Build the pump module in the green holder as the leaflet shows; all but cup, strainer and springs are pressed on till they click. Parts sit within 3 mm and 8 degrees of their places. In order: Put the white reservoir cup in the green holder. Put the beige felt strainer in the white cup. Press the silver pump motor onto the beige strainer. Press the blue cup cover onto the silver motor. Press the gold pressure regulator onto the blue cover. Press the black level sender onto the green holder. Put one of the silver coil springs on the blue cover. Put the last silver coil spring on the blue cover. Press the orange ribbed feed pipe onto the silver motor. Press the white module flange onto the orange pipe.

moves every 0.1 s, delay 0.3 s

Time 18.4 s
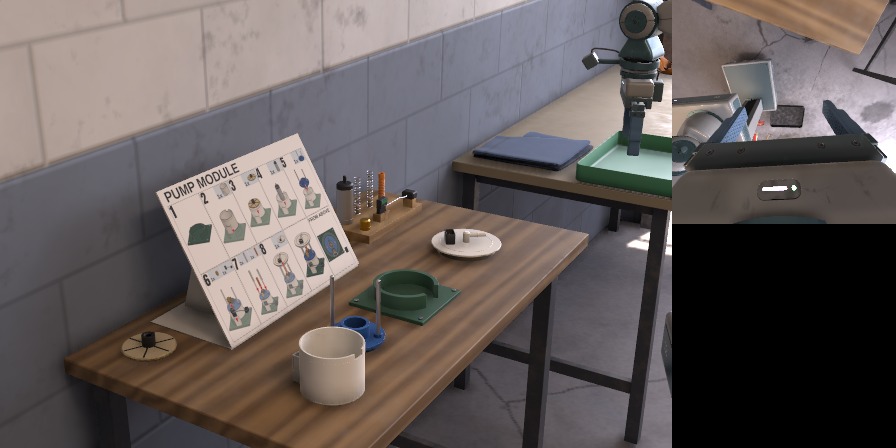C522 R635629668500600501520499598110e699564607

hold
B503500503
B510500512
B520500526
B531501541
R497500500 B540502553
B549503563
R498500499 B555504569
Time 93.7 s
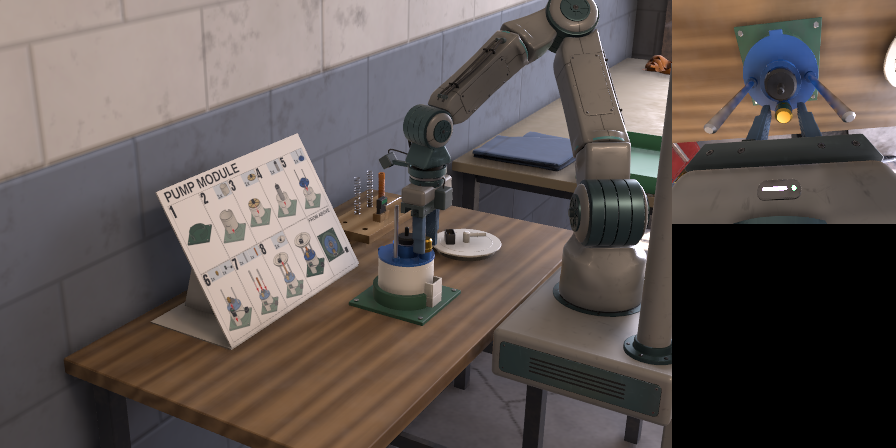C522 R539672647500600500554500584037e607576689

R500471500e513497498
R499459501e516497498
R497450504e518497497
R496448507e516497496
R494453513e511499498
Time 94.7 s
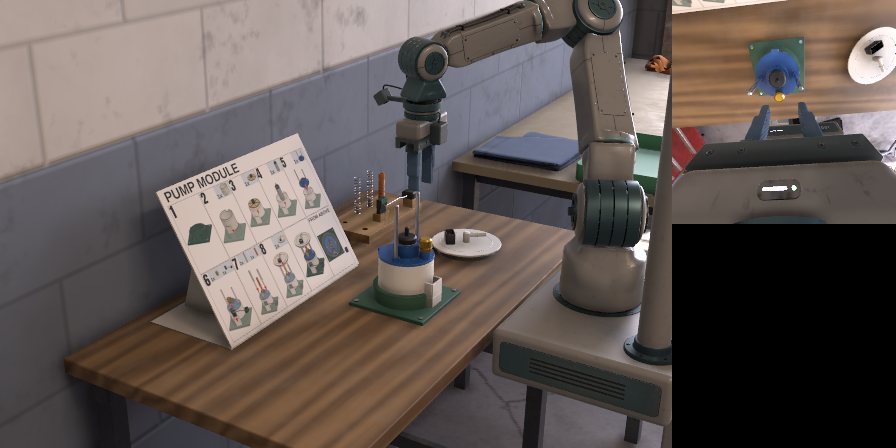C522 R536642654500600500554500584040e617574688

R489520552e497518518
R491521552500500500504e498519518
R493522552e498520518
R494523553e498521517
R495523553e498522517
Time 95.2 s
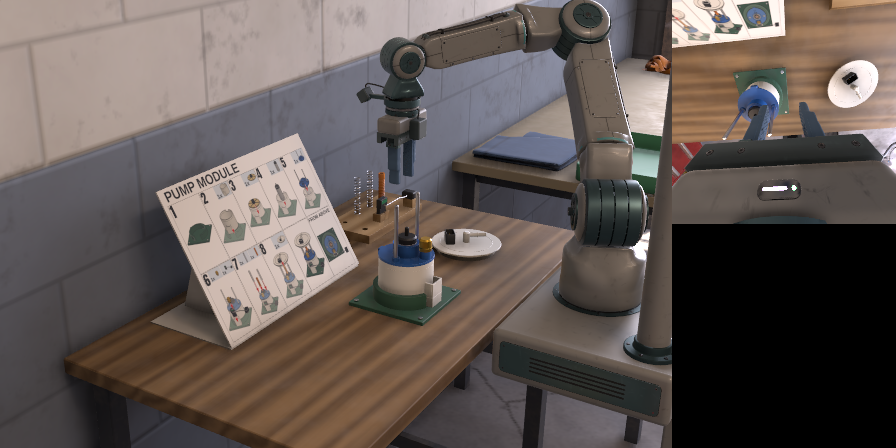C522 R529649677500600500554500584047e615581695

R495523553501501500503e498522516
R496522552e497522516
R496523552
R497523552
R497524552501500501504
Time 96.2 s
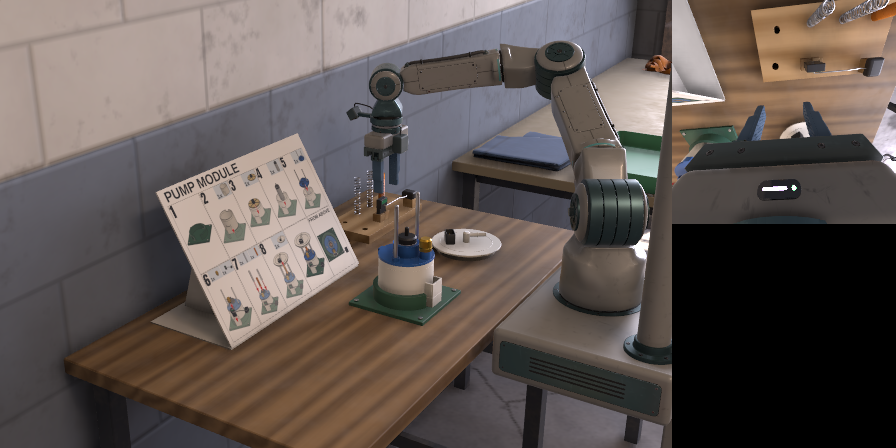C522 R524672730500600500555500584054e611603711

R499519515
R499517505
R499515501500500500500
R500510500
hold
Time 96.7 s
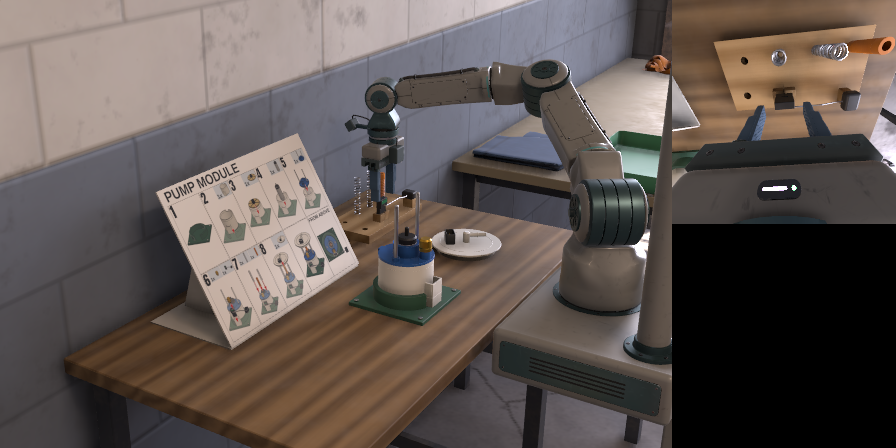C522 R523682745500600500555500583054e606614715

hold
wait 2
R500499499500500500460
R500499499500500500460
R500500500500500500460
R500500500500500500471
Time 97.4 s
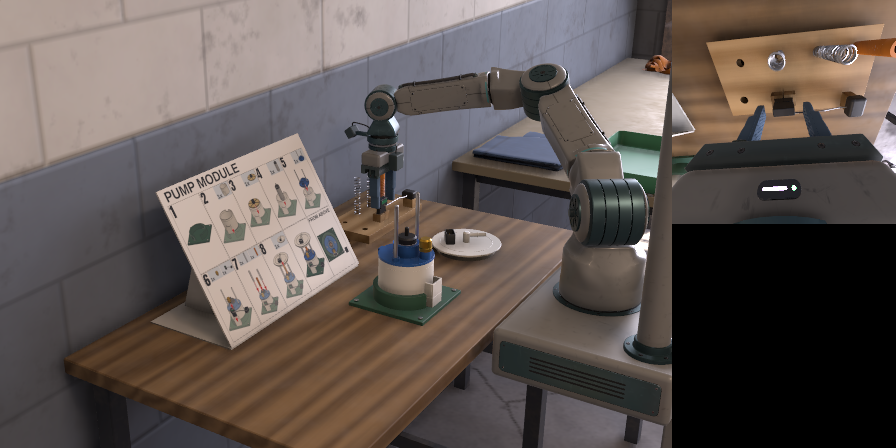C522 R523687745500600500555500583054e606616716

hold
hold
R500496500
R500489500
R500481500
R500476498
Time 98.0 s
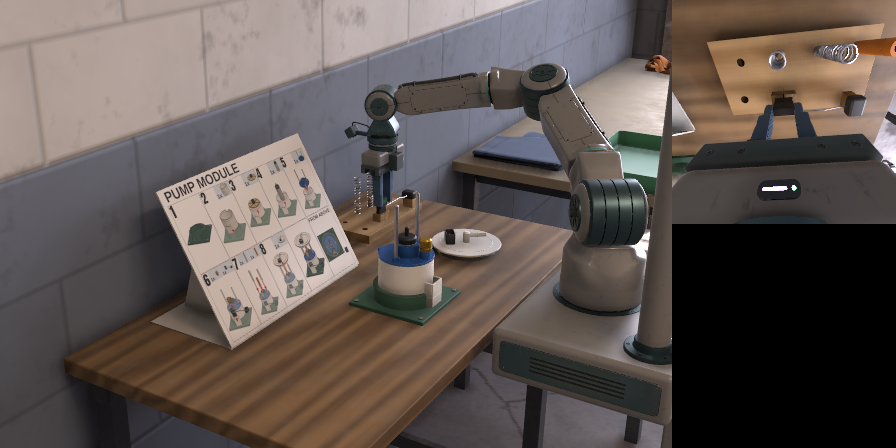C522 R523687745500600500555500584029e606616716

R503476490
R508477477e514483494
R513479463e522480493
R517479453e525476490
R518480447e525474487
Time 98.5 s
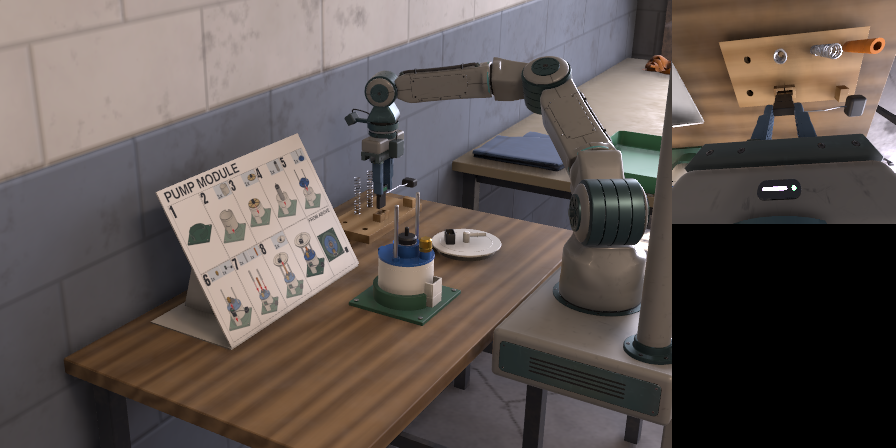C522 R523678744500600500555500583029e606611714

R518481444e524475486
R518482443
R518483444
R518483443
R518483443
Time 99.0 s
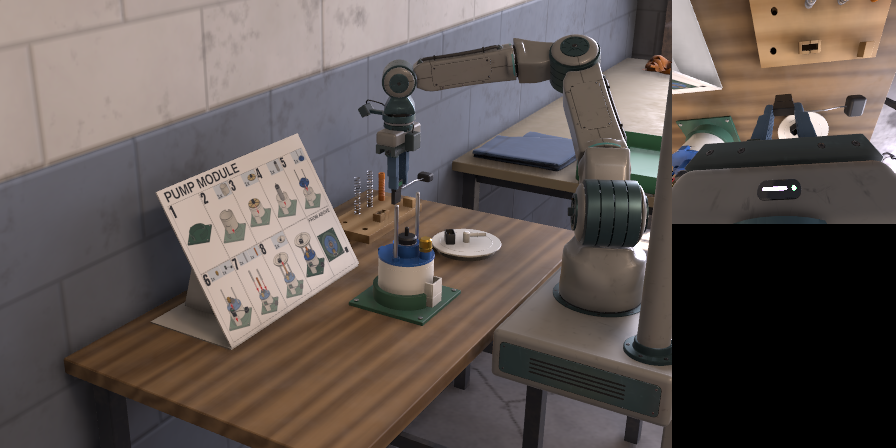C522 R530668724500600501555499584029e618599709

R518483443499499499500e515480482
R517484443e513483484
R516484443e511483483
R515483443499500500500e508482482
R514483442e505482482
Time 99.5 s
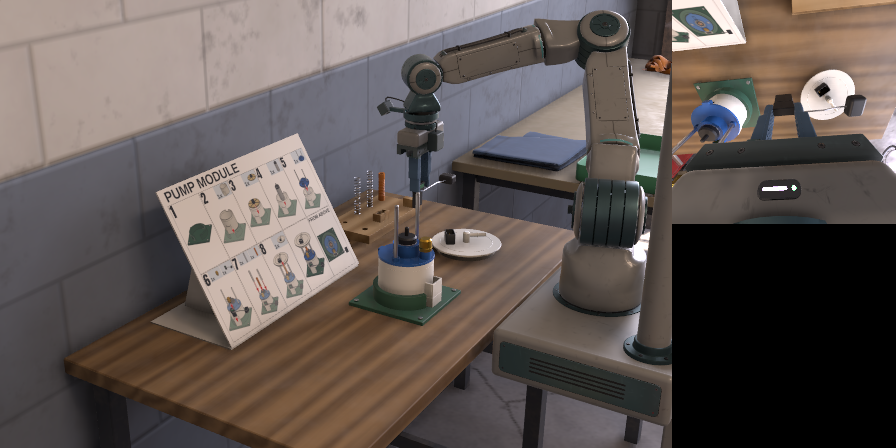C522 R541659693500600501555499584029e627586699

R511484442e500483483
R507487444e494484484
R501489448e487485485
R495497458e482487487
R491510470e478489490
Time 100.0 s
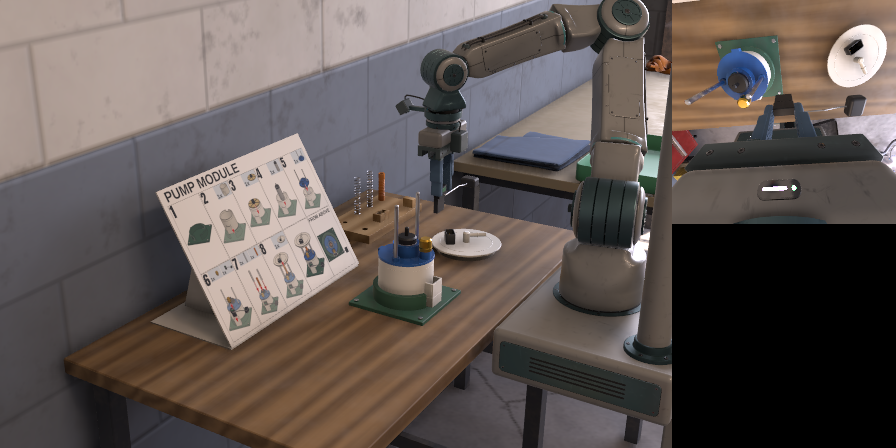C522 R548651664500600501554499584029e631577690

R490525481e476492493
R492538489e475494495
R495545493e475497496
R497546497e475499497
R499538499e478500498
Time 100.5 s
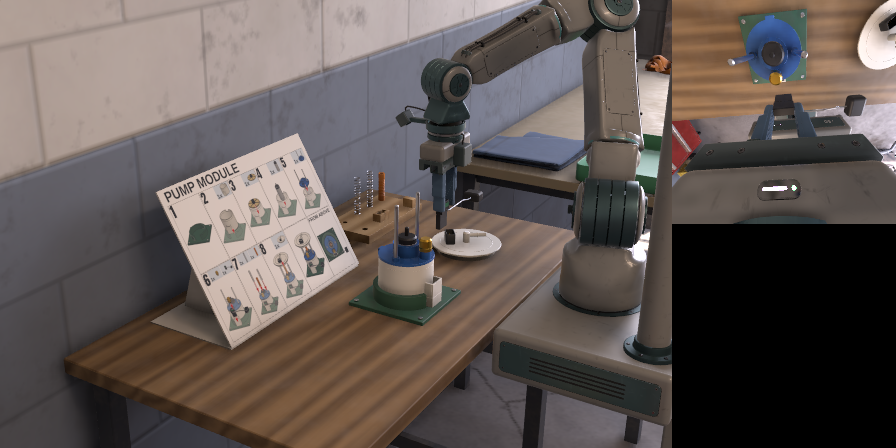C522 R547653645501600500554499584029e622571684

R500528500e483500499
R500517500e490500499
Re495501499
hold
hold
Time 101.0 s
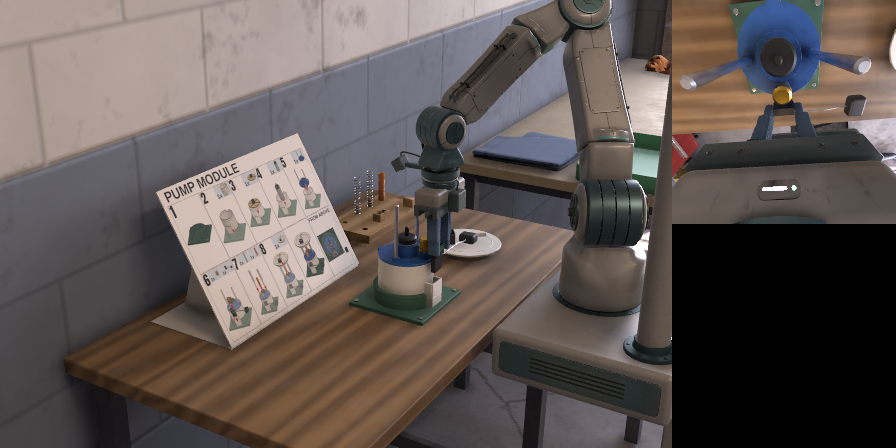C522 R545673643501600500554500584029e610570682

hold
R500500500
R499501500
R499503501
R498504502
R498505502
R498505501
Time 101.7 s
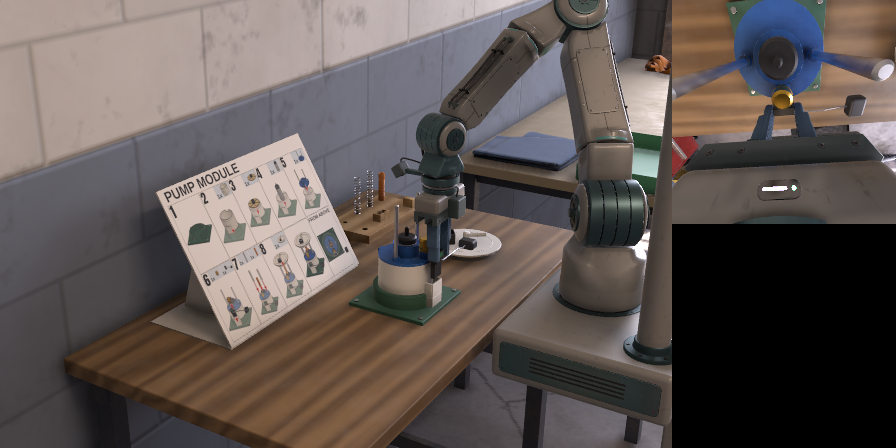C522 R545675643500600500554500584029e609570682

R499506500
R500506500
R500506500
R500505500
R500506500
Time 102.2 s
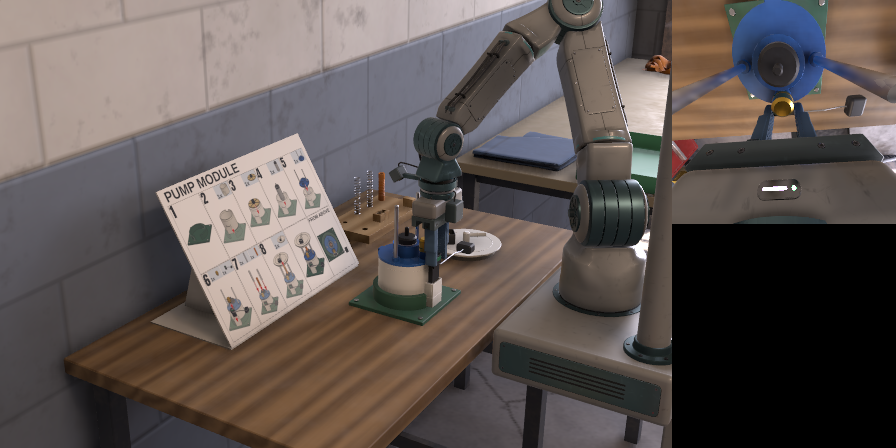C522 R544678644501600499554500584029e607570683

R500506500
R500506500
R500505500
R500505500
R500506501
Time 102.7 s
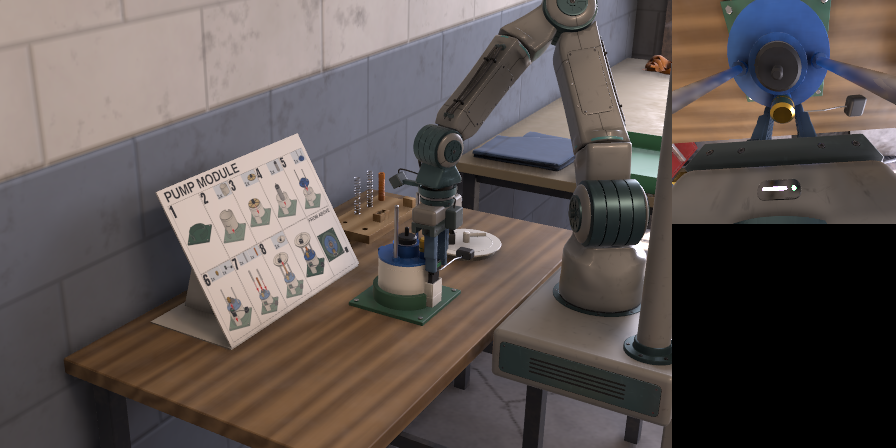C522 R544681644501600499554500584029e604571683

R500506500
R500506500
R500505500
R500506501
R500509501
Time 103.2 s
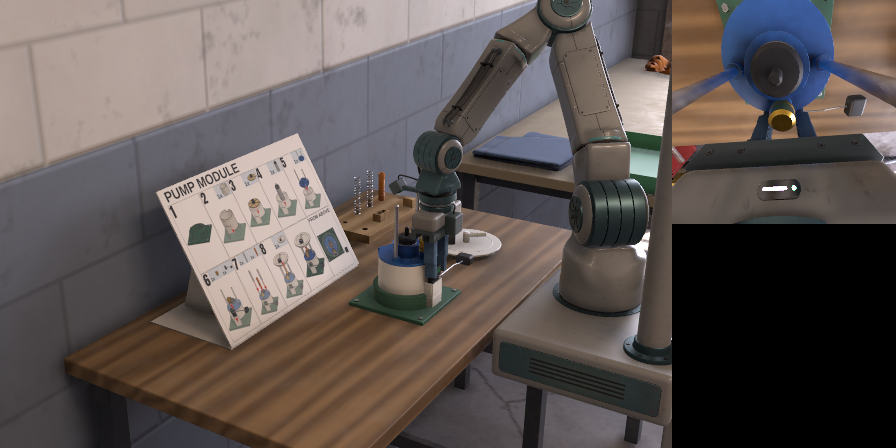C522 R544684644501600499554500584029e602571683

R500511501
R499500500
hold
hold
hold
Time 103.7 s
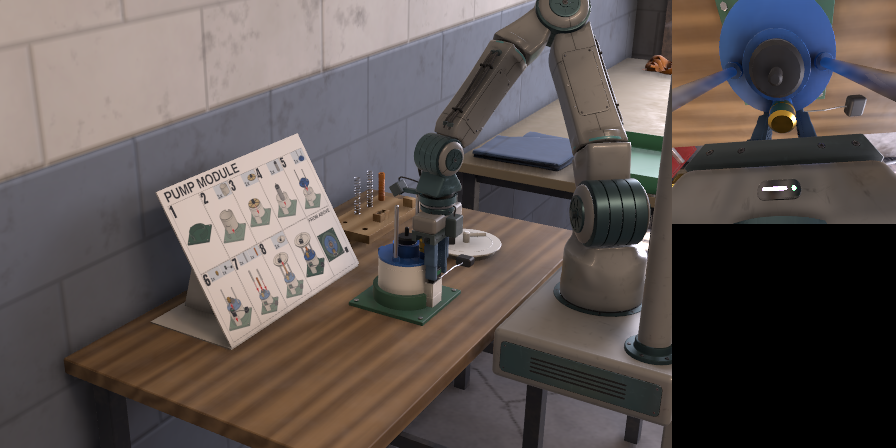C522 R544685644500600500554500584029e601571683

hold
hold
R499499501
R499498501
hold
hold
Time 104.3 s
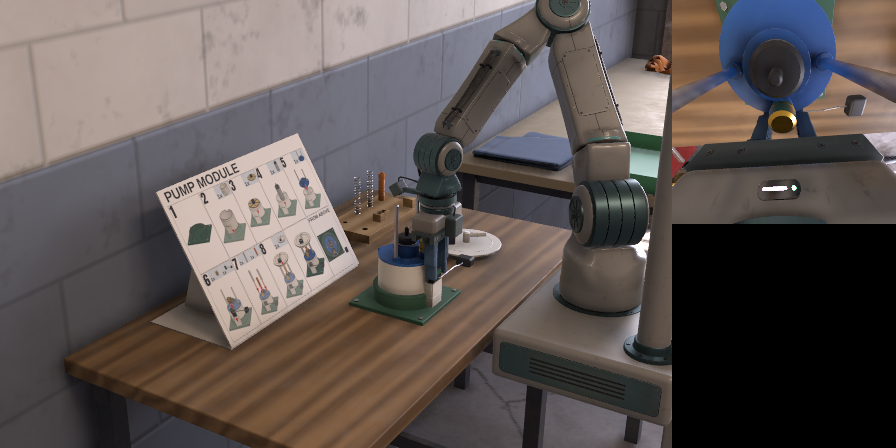C522 R544685644501600499554500584029e601571683

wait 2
R500501500501500500513
hold
R500500500
R500499501
hold
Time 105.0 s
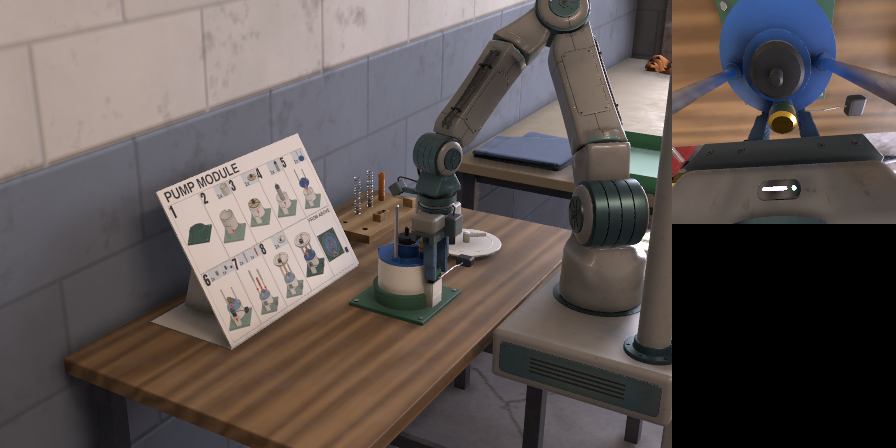C522 R544685644501600500554500584042e601571683

hold
hold
R500493499
R500485499
R500471500
R500459500e529495499
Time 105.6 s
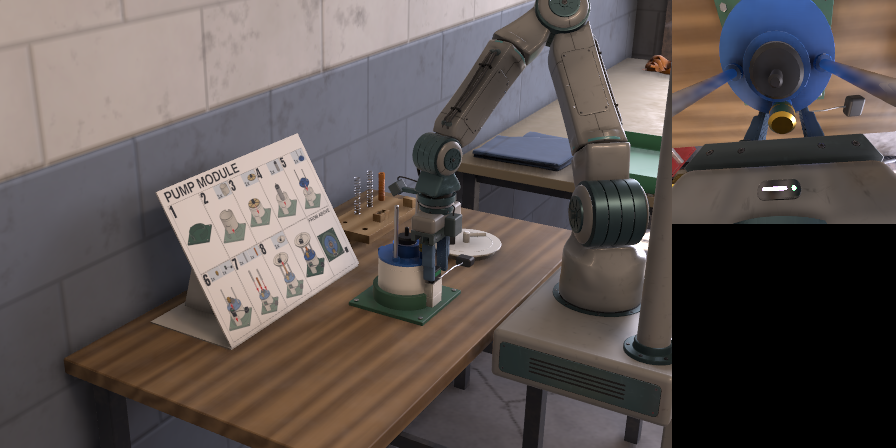C522 R544684644501600500554499584042e601571682

R499449501e533497502
R498444503499500500500e531500503
R496443507e526501502
R494445511e519502502
R490455517e510502503
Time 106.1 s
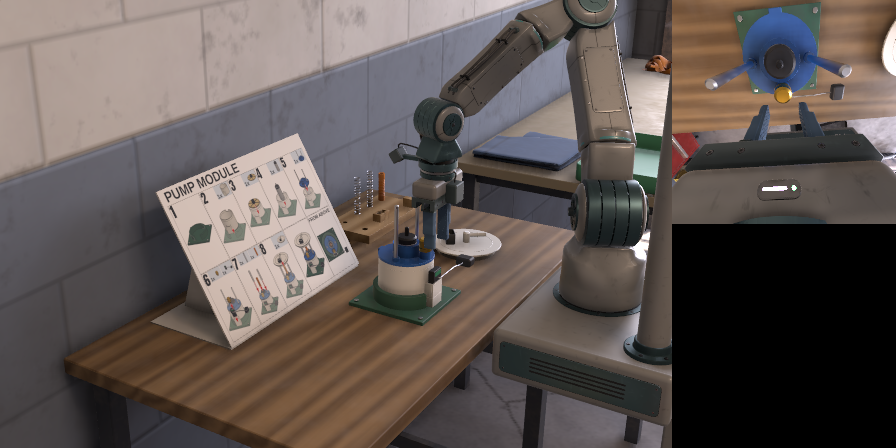C522 R544666644501600500554500584042e612569681

R486468524e502503504
R482486533e495505508
R480500541e491509512
R479509547e489512515
R480512551e489514517
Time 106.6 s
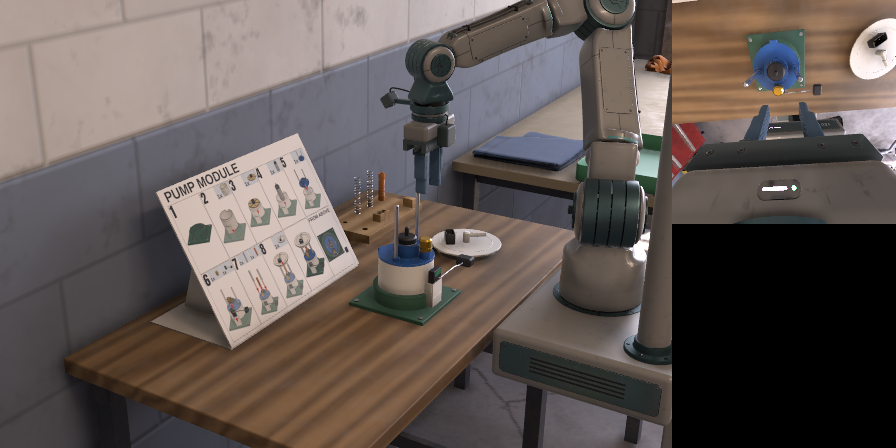C522 R539643652500600499554500584042e621570683

R481514553e489516519
R482515555e489518520
R483515555501501501500e489519520
R484515555501501501497e489520519
R485515554e489521519
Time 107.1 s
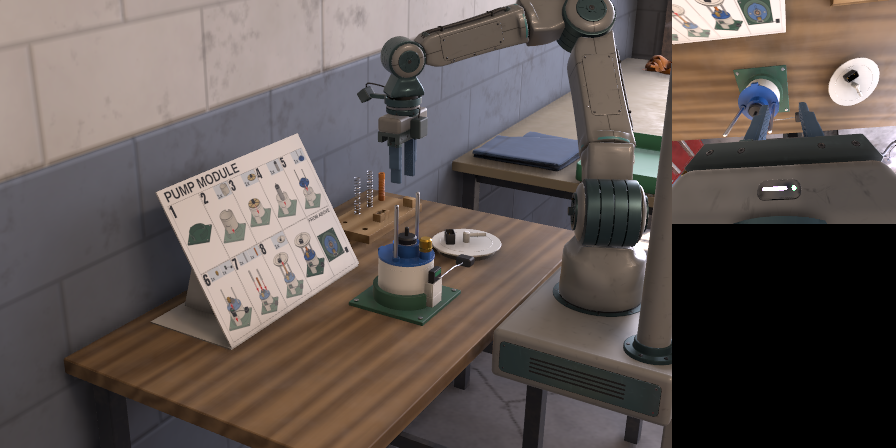C522 R530647674501600499554500584042e615576690

R485515554e487523518
R486515555
R487515555
R487515555
R486516555
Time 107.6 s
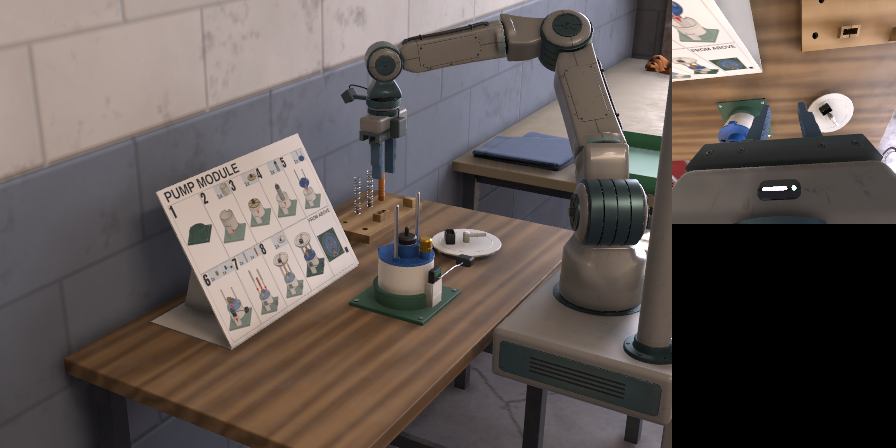C522 R521655704501600499555501584039e609587700

R486516555
R487516555
R487517554
R487518552
R489518545502500501500
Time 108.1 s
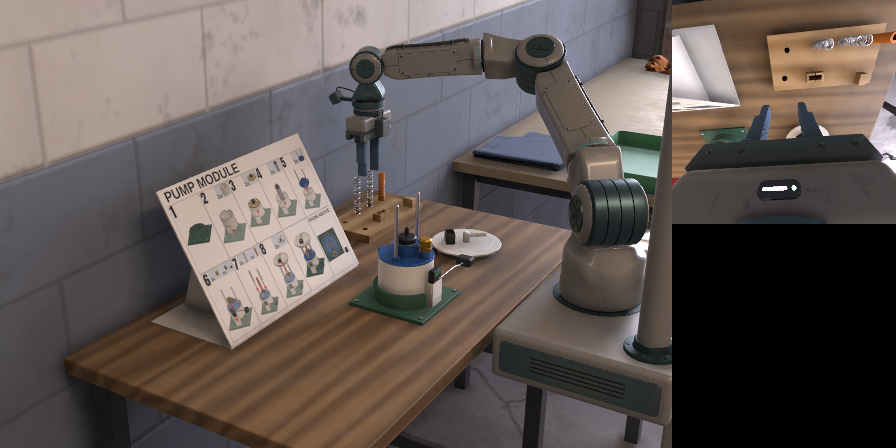C522 R514663731501600499555501584039e600600708

R491517535
R495518521
R497521509
R500521502
R500517500
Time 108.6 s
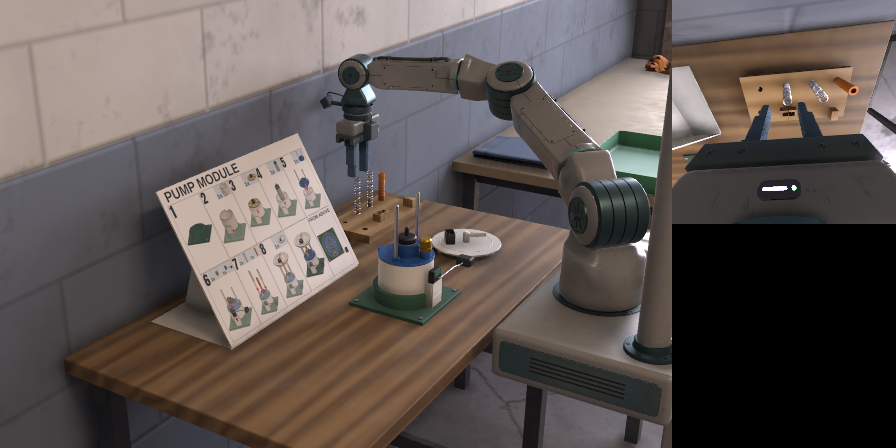C522 R509672754500600500555500583039e587613711

R500510500500500500500
hold
R500500500
hold
hold
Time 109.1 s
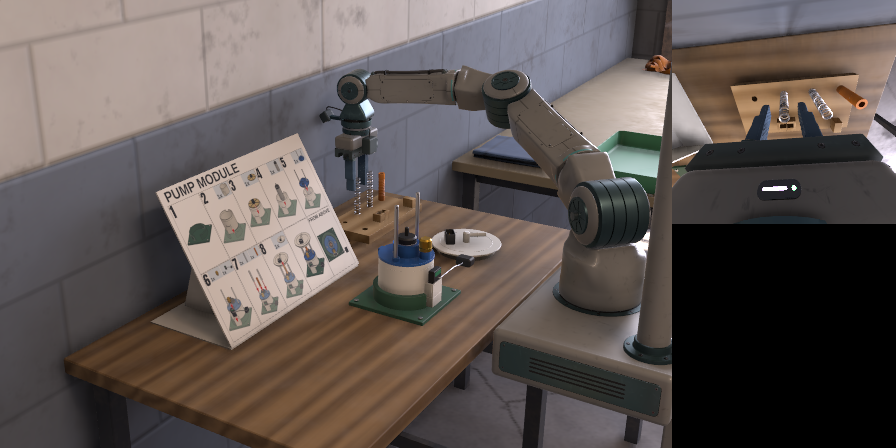C522 R508680755500600500555500583039e586618712

R500501500
R500502500500500500461
hold
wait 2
R500499500
R500493500
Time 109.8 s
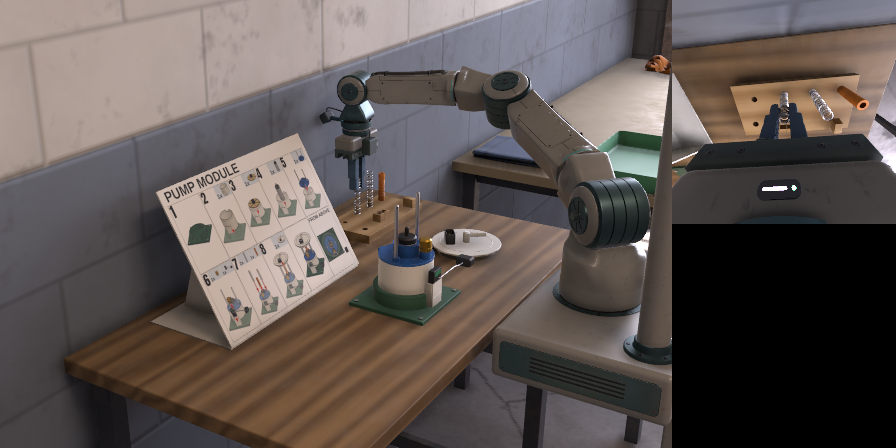C522 R508681755500600500555500583014e586618712

R500485500
R500477498
R501474495
R503473484
R506474472
R509473459
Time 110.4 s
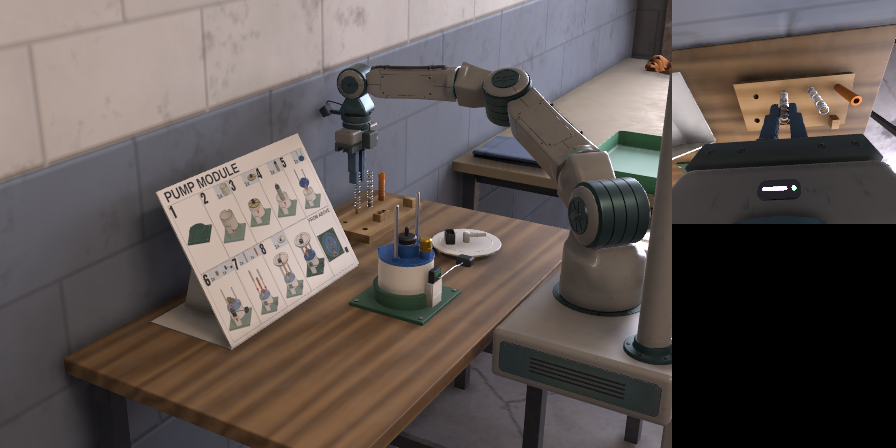C522 R508676754500600500555500583014e586616711

R510472451
R510472447
R510473446
R511475446
R511475446
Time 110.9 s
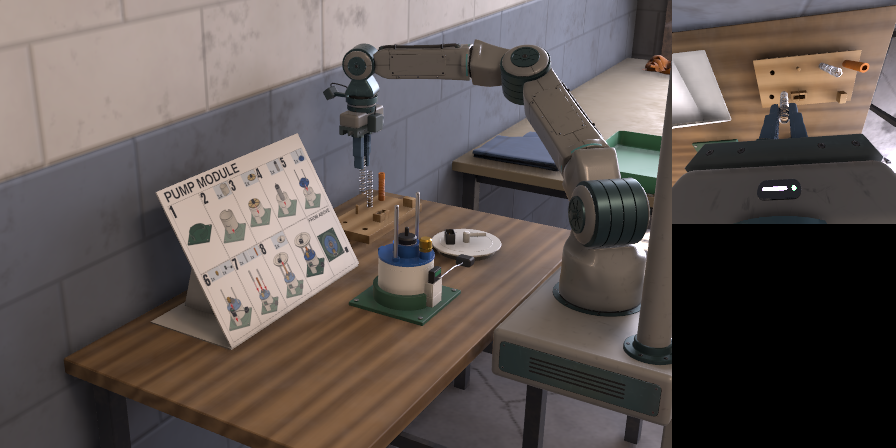C522 R511664742500600501555499584014e595603708

R511475446
R511475446e515476483
R512475446e515478483
R514475446
R515476446
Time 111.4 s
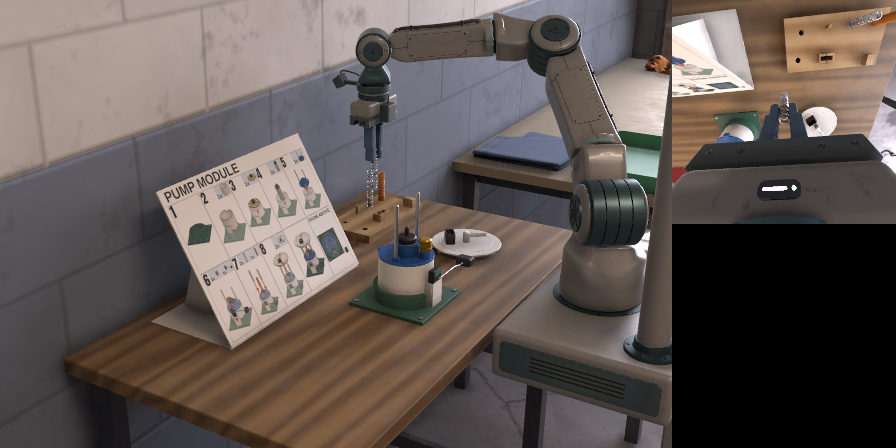C522 R517649712500600501555499584014e605588701

R516477446
R518478447499499499500
R521479448e517483480
R523483451e519487483
R523488456e519490486
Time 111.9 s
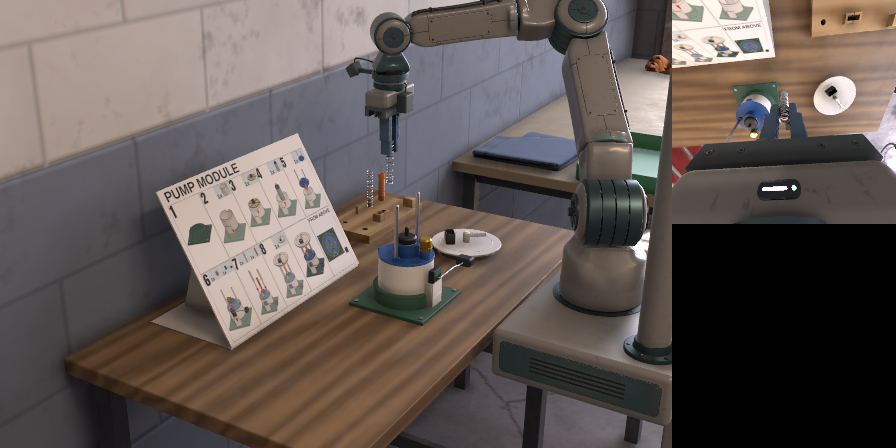C522 R525637686500600501555499584014e613576690

R517495468
R510501481
R504503492
hold
hold
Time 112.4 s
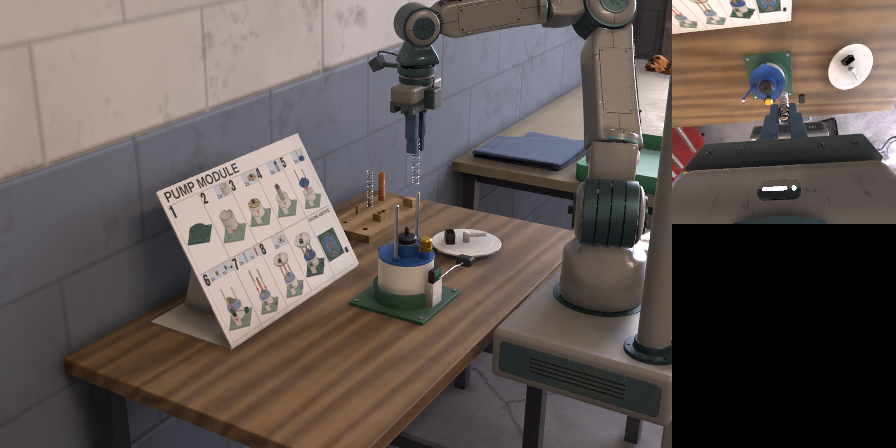C522 R536630663500600501554499584014e621569681

hold
R498504501
R498508501
R498511501
R499510500
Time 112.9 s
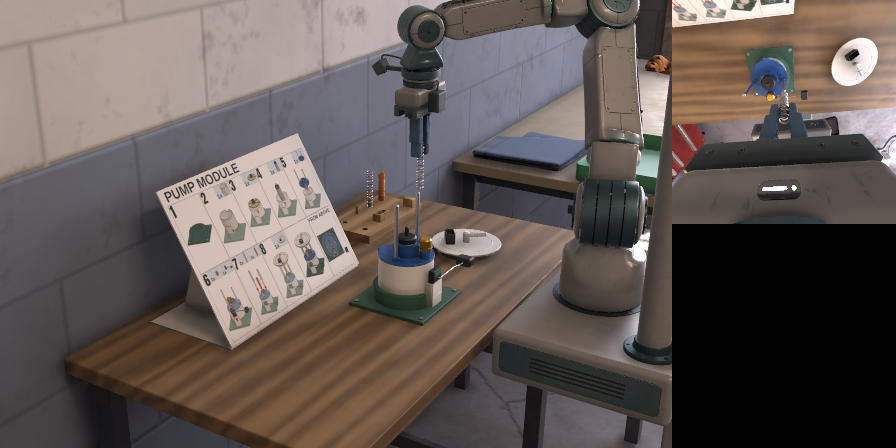C522 R537631661501600500554499584014e622569681

R500507500
hold
hold
hold
R500505500
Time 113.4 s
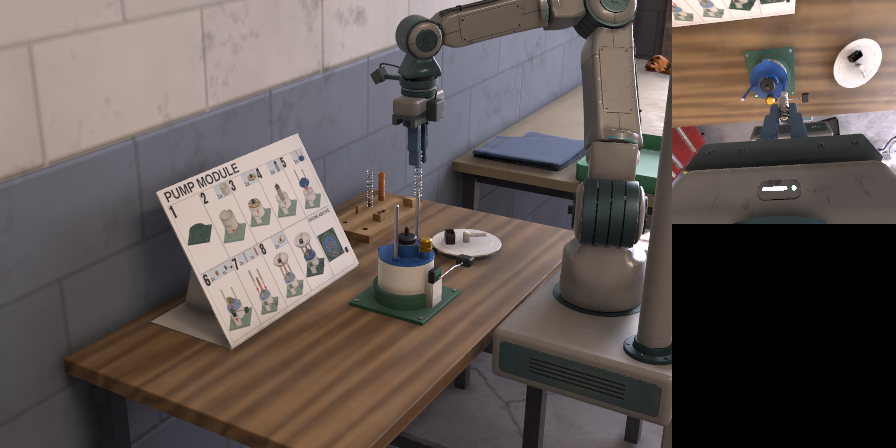C522 R536636661501600500554499584014e621569681

R500511500e498503505
R500522500e496504507
R500531500e495505507
R500536500e493504506
R500536500e492505506
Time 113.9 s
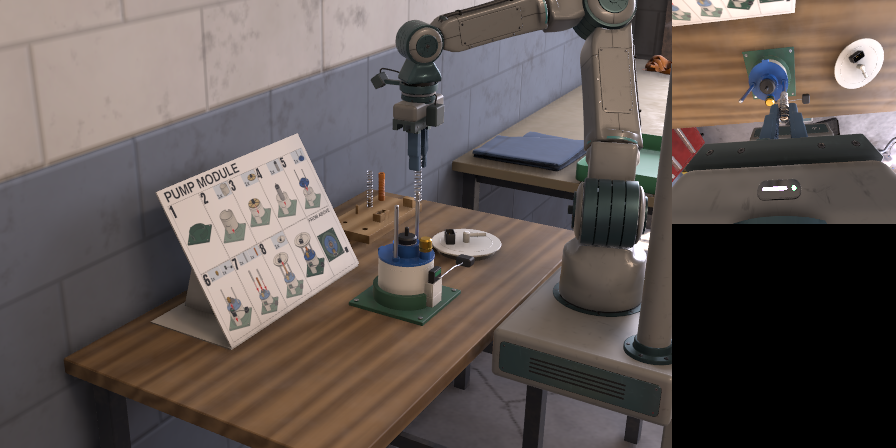C522 R536638661500600500554500584014e621569682

R500531500
R500524500
R500515500
R500510500
R500505500
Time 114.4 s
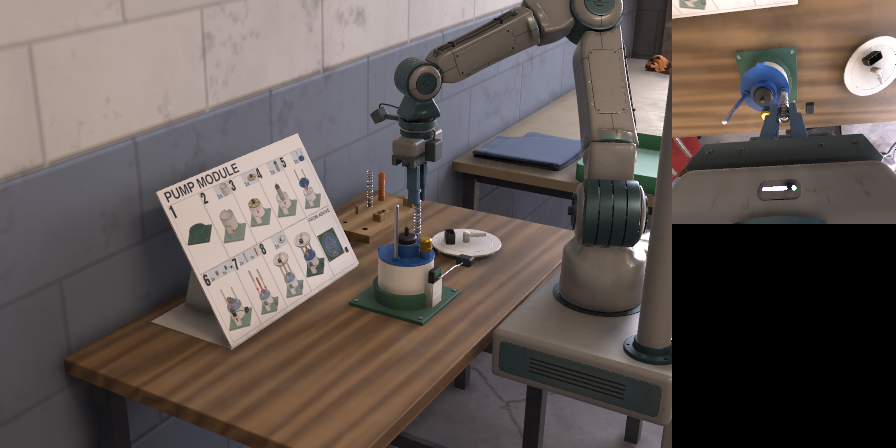C522 R536655661501600500554500584014e617571685

R500502500
hold
hold
R500500500500500500513
R500499500
hold
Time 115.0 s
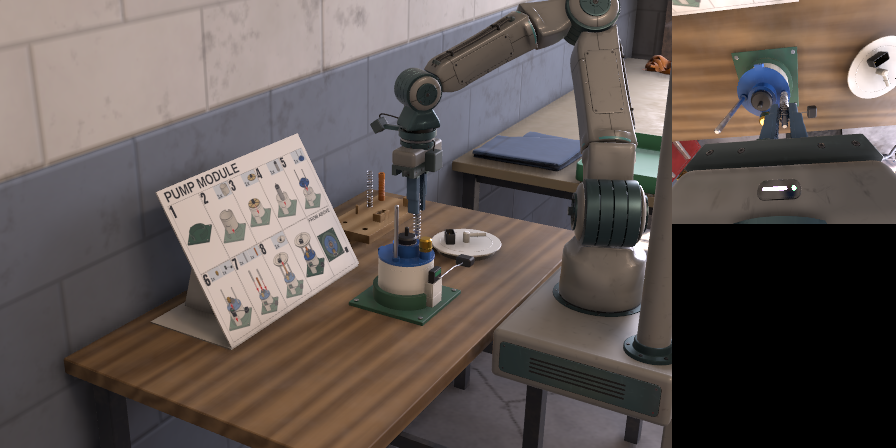C522 R536659661500600500554500584014e615572685

hold
hold
hold
hold
hold
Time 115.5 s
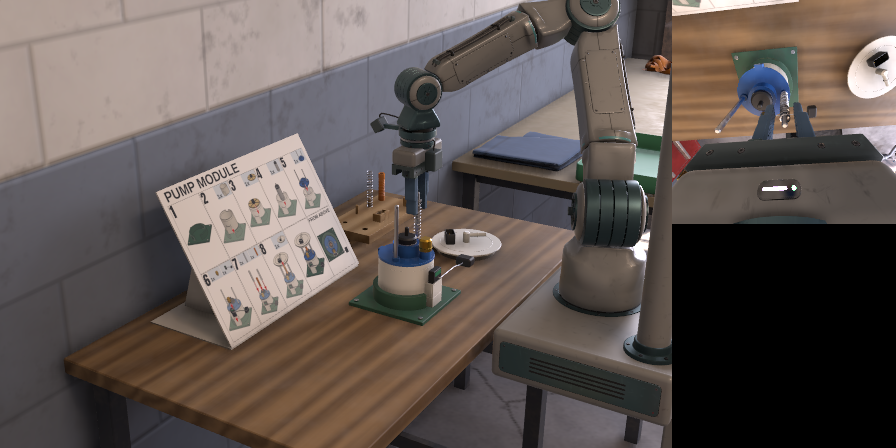C522 R536659661500600500554500584027e616572685

R500494500
R500486501
R499476502e508498498
R498470506e508499499
R494473519e506502503
R491481533500500500503e501506508
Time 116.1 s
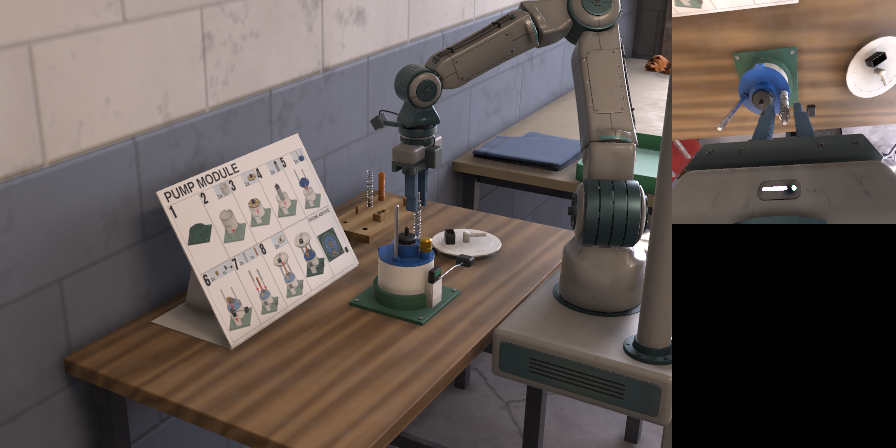C522 R536656661500600500554500584027e616571685

R487492545e496511514
R484500551e491514517
R483506554e488517519
R484509554
R485511554
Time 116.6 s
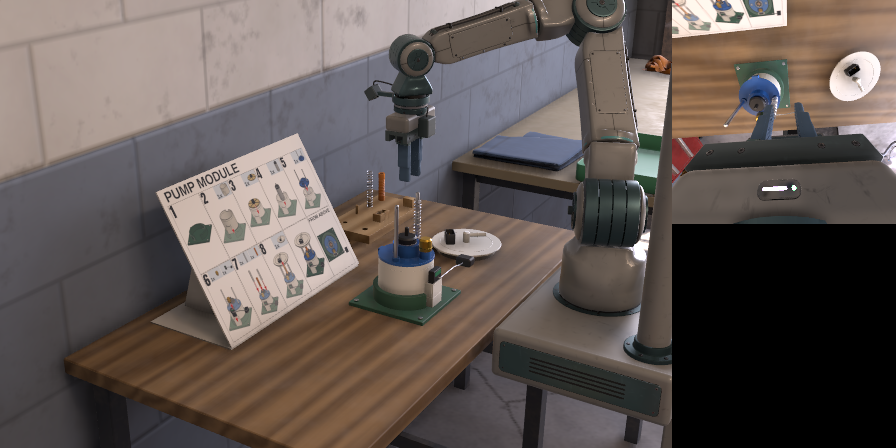C522 R532645673500600500554500584030e618573687

R486511554500501500503
R487512554
R488512555
R489512554501500501500
R490512555
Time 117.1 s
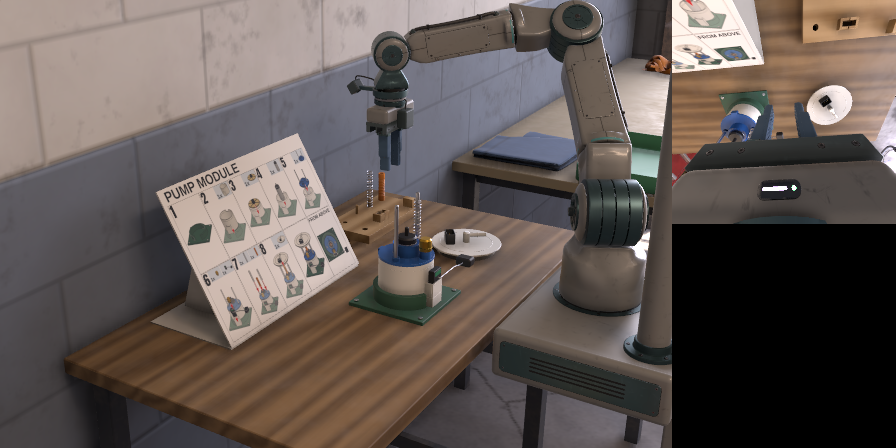C522 R524650700501600499554500584033e612583697

R491512555
R493512555501500500503
R494512555
R496512555
R497514555
